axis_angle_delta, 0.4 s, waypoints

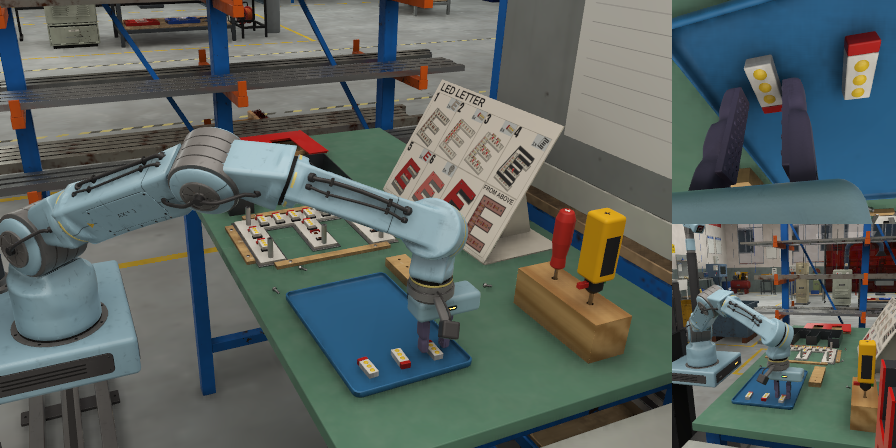R 586 -419 25, 1 0 -100, -100 2 -1, 25. Base. Camera 124 -1144 622, 35 83 -42, 92 -39 1

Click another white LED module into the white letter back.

position: 0.3 0.0 -0.6; rotation: -0.07 -0.43 -0.90 0.2
base: 0.0 0.0 0.0
